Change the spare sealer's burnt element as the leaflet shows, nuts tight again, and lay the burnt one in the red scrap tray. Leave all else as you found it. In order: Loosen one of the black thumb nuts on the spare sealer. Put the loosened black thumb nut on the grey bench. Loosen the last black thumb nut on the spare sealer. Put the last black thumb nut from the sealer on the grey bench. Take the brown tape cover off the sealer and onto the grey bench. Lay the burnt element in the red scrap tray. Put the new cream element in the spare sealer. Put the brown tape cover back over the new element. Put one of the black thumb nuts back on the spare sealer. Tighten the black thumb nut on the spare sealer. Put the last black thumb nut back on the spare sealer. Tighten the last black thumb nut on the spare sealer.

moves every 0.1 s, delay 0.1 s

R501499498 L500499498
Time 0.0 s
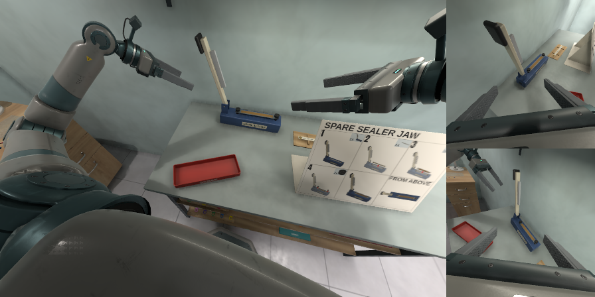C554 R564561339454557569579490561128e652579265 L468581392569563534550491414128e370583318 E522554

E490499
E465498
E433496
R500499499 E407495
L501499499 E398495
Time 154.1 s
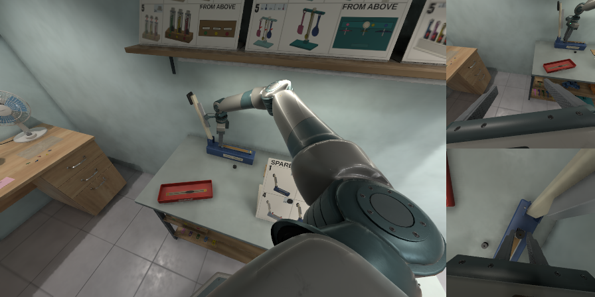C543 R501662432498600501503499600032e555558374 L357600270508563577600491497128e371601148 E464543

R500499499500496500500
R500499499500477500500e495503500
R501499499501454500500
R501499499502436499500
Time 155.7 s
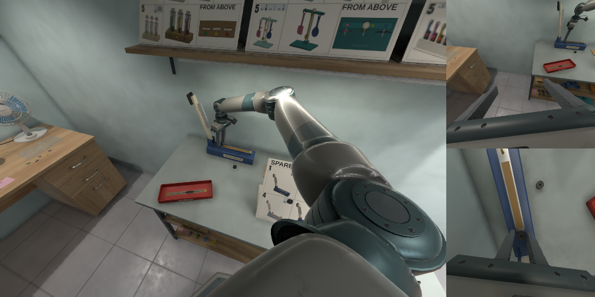C543 R501662432498600501435499424032e557563373 L357600270508563577600491497128e371602148 E464543

R500500499502425500500
R501499499502425500500
R501499499502425499500e498506500
R501499499502425499500
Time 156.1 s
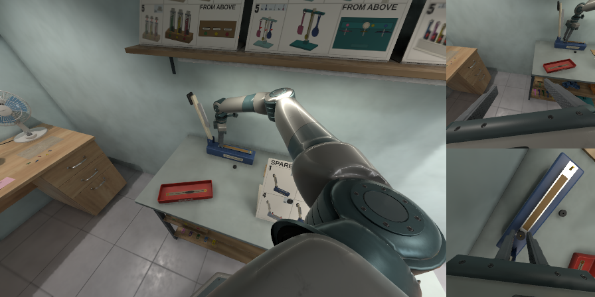C543 R501662432498600501523501403032e558564373 L357600270508563577600491497128e371601148 E464543

R501499500502425499500e496503500
R501499500502425499500
R501499500502425500500
R501499499502425500500e499503500
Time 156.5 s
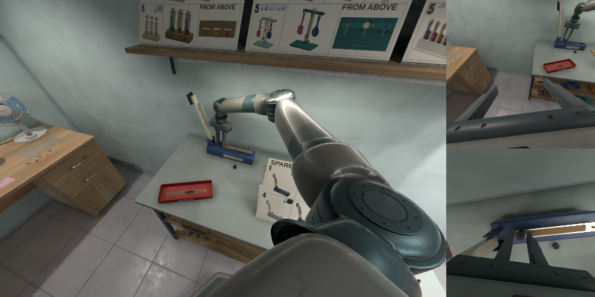C543 R501662432498600501588502452032e558565373 L357600270508563577600491497128e371602148 E464543

R502499499501427499500
R501498499502433499500
R501499499501443499500
R500499499501461500500
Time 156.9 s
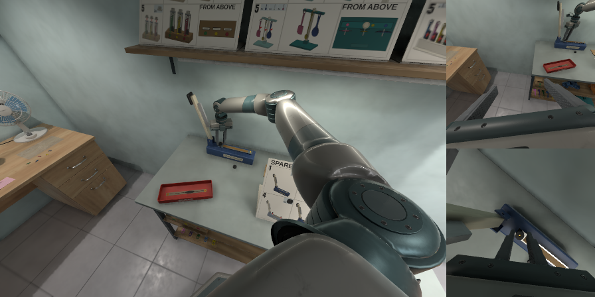C543 R501662432498600501596502529032e558566373 L357600270508563577600491497128e371601148 E464543

hold
hold
R501499499500498500468
hold
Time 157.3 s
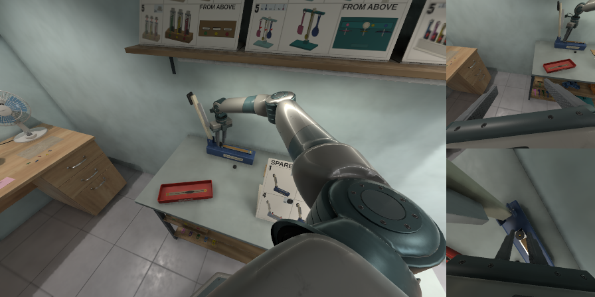C543 R501662432498600501585501552032e559567373 L357600270508563577600491497128e371601148 E464543

hold
hold
R502499500500504500500
R502500500500523500500e494497501
R502500500499546500500
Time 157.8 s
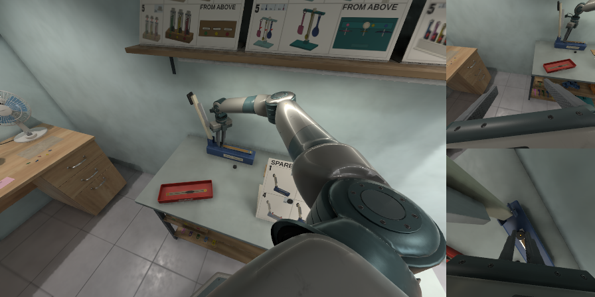C543 R501662432498600501585502552023e559567373 L357600270508563577600491497128e371601148 E464543

R502500500499564500500
R502500500498572501500
R502500500498575501500e496498500
R502500500498576501500
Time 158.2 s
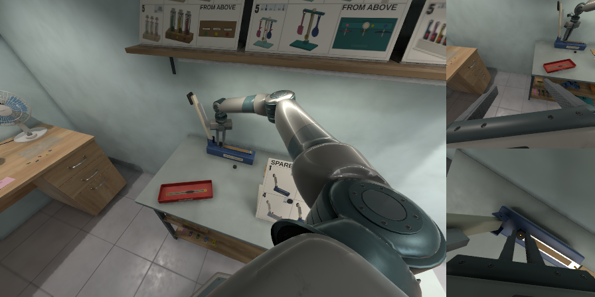C543 R501662432498600501600502508023e558566373 L357600270508563577600491497128e371602148 E464543

R502500500499576501500
R502500500499576501500e496498501
R502500500498575501500
R502500500498575501500
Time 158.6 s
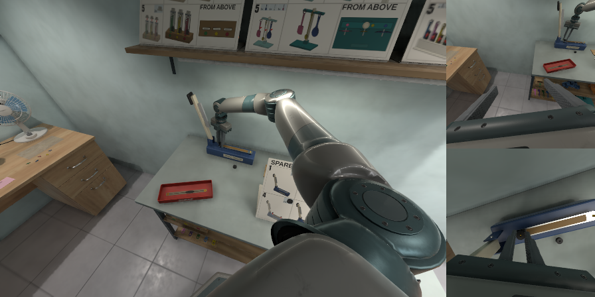C543 R501662432498600501565502424023e558565374 L357600270508563577600491497128e371601148 E464543

R502500500498576501500e494498501
R502499500498576500500
R502499500498576500500
R502499500498576501500e492497502
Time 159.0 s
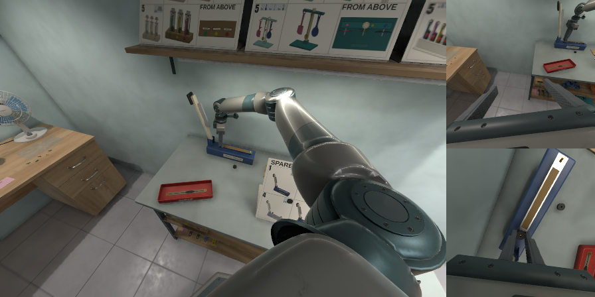C543 R501662432497600501488501401023e558563374 L357600270508563577600491497128e371601148 E464543

R502499500498576501500
R502499500498576501500
R502499500498576501500e494499500
R502499500498575502500
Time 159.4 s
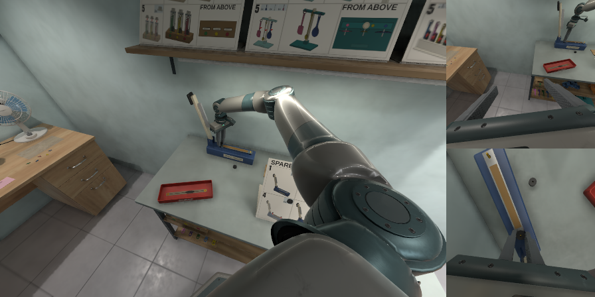C543 R501662432498600502418500443023e557562374 L357600270508563577600491497128e371601148 E464543

R502499500498575502500e494497501
R502499500499576502500
R502499500499576502500e495495501
R502499500499576501500
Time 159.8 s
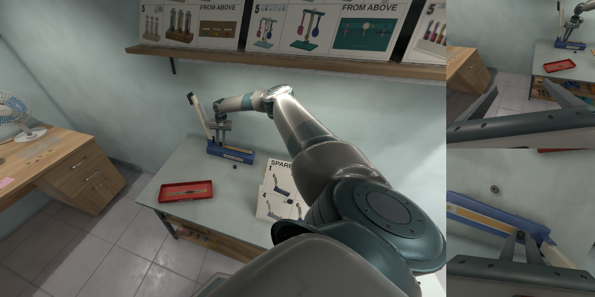C543 R501663432498600501401498511023e556561374 L357600270508563577600491497128e371602148 E464543

R502499500499576501500
R503499500499574501500e495495500
R503499500499568501500
R503499500499558501500
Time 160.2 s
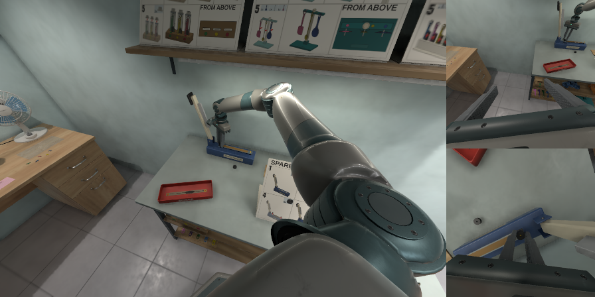C543 R501663432498600501451498587023e555560374 L357600270508563577600491497128e371602148 E464543

R503499500499540501500
hold
hold
hold
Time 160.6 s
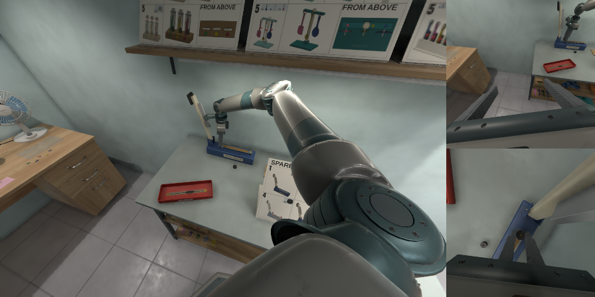C543 R501663432497600501500499600023e555558374 L357600270508563577600491497128e371602148 E464543

hold
hold
R503499500500501499515
R503499500500501499509
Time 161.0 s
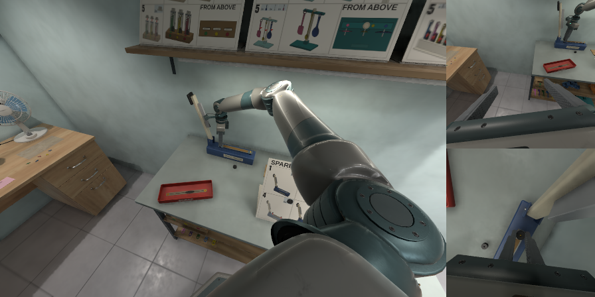C543 R501663432497600501502499600023e555558374 L357600270508563577600491497128e371602148 E464543

hold
hold
R500499499500487500500
R500499499500465500500e497503499
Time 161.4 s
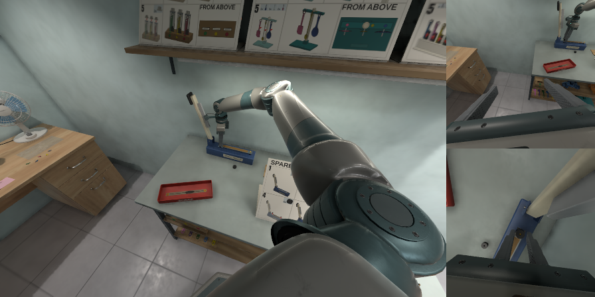C543 R501663432498600501503499600032e555558374 L357600270508563577600491497128e371602148 E464543

R500499499501444500500
R501500499501431500500
R501500499502427499500e499507500
R501499499502425499500
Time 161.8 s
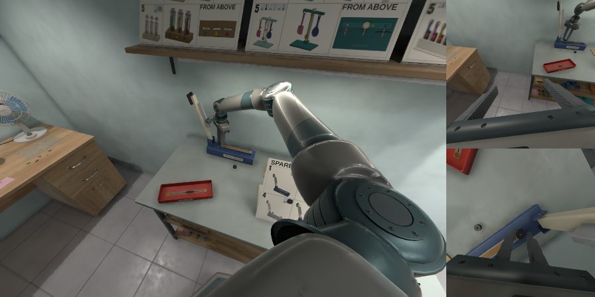C543 R501663432498600501447498585032e555559374 L357600270508563577600491497128e371602148 E464543

R501498499502425499500
R501498499502425499500e499505500
R501499499501425499500
R501500499501425499500
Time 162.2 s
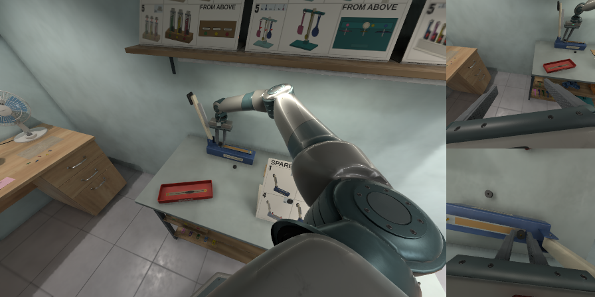C543 R501662432498600501402498518032e556561374 L357600270508563577600491497128e371602148 E464543

R501500499501425499500e498507499
R501499499502425500500
R501499500502425500500
R501499499502425500500e499505500
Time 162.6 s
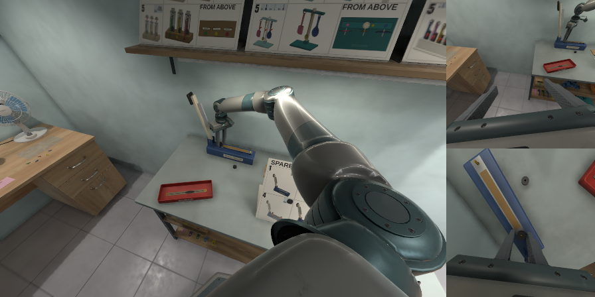C543 R501663432498600501421499439032e557562374 L357600270508563577600491497128e371602148 E464543

R501499499502426499500
R501499499502426499500
R500499499502425499500e498504499
R501499499502425499500
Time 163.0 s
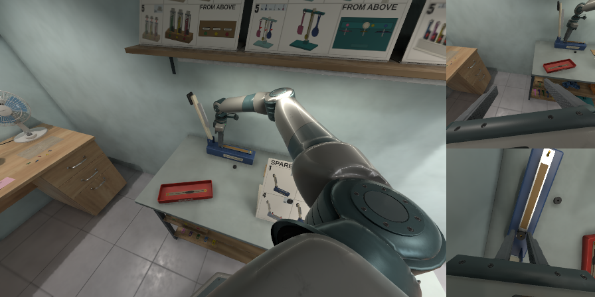C543 R501663432498600501492501400032e558564373 L357600270508563577600491497128e371602148 E464543

R501499500502425499500
R501499499502425499500e496504501
R501500499502425499500
R501499499501425500500
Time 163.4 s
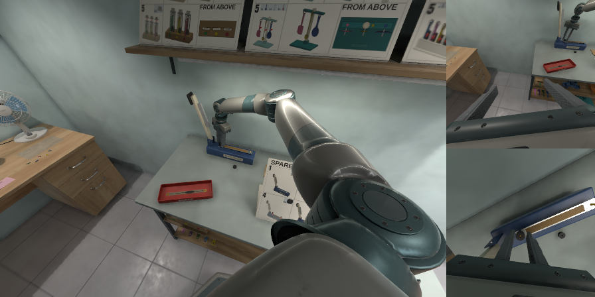C543 R501663432498600501561502420032e558565373 L357600270508563577600491497128e371602148 E464543

R500499499501425500500e496504500
R501499499501425500500
R501499499502429500500
R501499499502437500500
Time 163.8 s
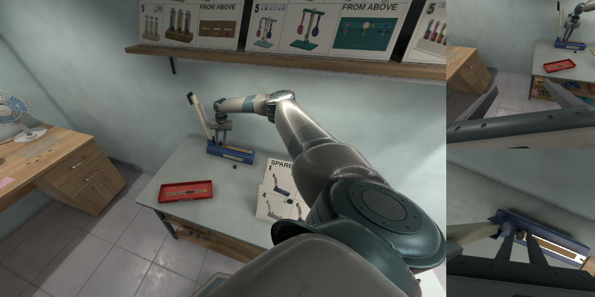C543 R501663432498600500600502492032e558566373 L357600270508563577600491497128e371601148 E464543

R501499500502452500500e498502500
R501499500501471500500
hold
hold
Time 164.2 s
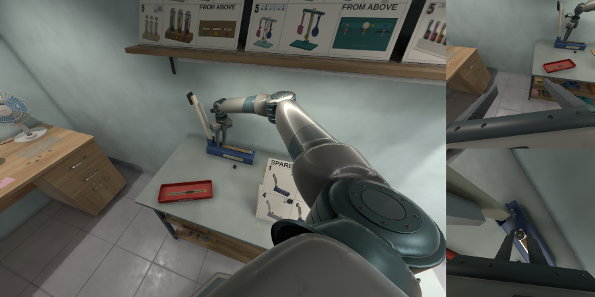C543 R501663432497600501586502551032e559566373 L357600270508563577600491497128e371602148 E464543

R501499499500499500468
hold
hold
hold
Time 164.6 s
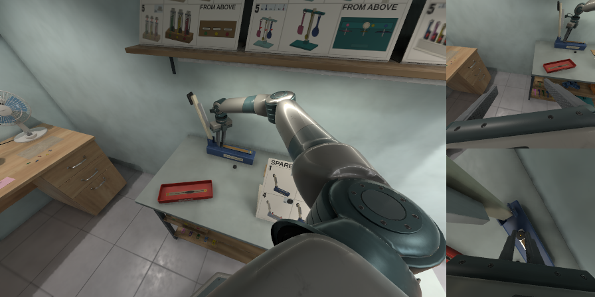C543 R501663432497600501585502553023e559566373 L357600270508563577600491497128e371602148 E464543

R502499500500513500500
R502499500499535500500
R502499500499556500500e494499501
R502499500498569500500
R502499500498574501500
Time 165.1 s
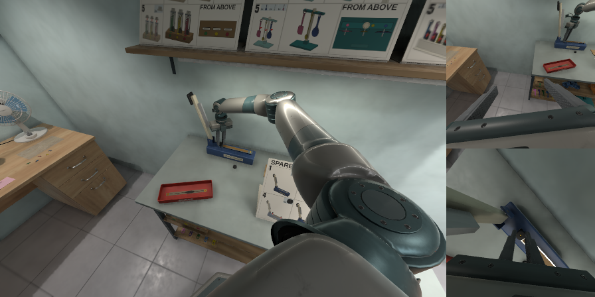C543 R501663432498600501596502527023e558566373 L357600270508563577600491497128e371602148 E464543

R502499500498575501500e496499500
R502499500499576501500
R502499500499576501500e495496501
R502499500499576501500
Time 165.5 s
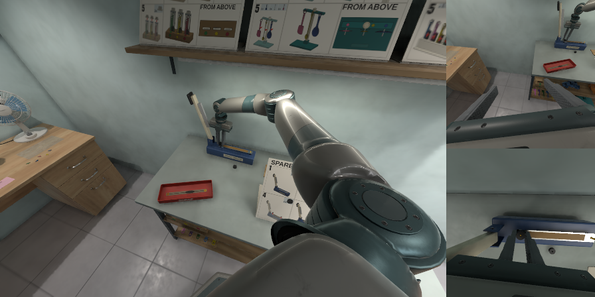C543 R501663432498600501586502448023e558565373 L357600270508563577600491497128e371601148 E464543

R502499500498576501500
R502499500498576501500e495497500
R502499500498576501500
R502499500498576501500
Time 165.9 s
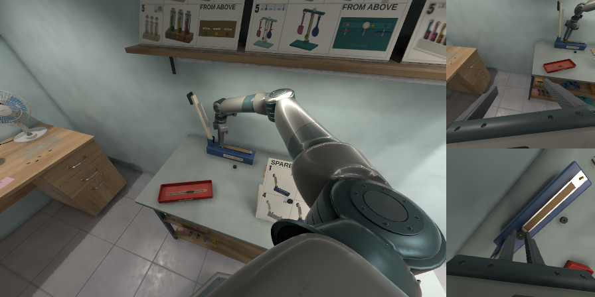C543 R501663432498600501519501402023e558564373 L357600270508563577600491497128e371601148 E464543

R502499500498576500500
R502499500498576501500e494498501
R502499500498576501500
R502499500498576501500
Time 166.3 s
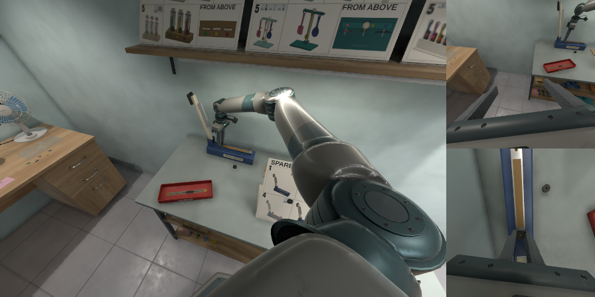C543 R501663432498600501440500420023e557563374 L357600270508563577600491497128e371602148 E464543

R502499500498576501500e492497501
R502499500498576502500
R502499500498575502500
R502499500498576502500e494497501
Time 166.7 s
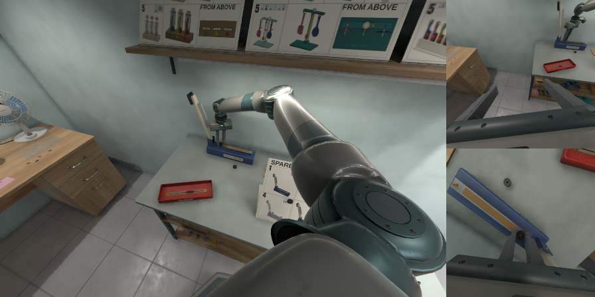C543 R501663432499600501400499491023e556562374 L357600270508563577600491497128e371601148 E464543

R502499500498576502500
R502499500499576501500
R502499500499576501500e495495500
R503499500499572501500
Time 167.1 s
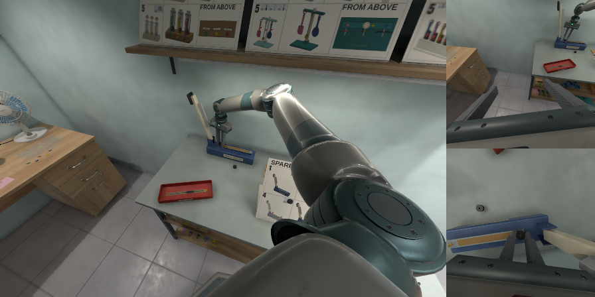C543 R501663432498600501426498568023e555560374 L357600270508563577600491497128e371602148 E464543

R503499500499565501500
R503499500499549501500
R503499500499530500500
hold
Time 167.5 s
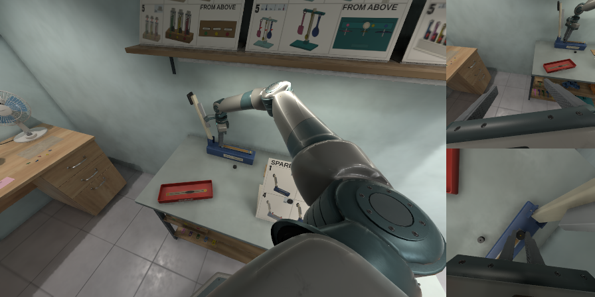C543 R501663432498600501484499599023e555559374 L357600270508563577600491497128e371602148 E464543

hold
hold
hold
R503499500500501500514
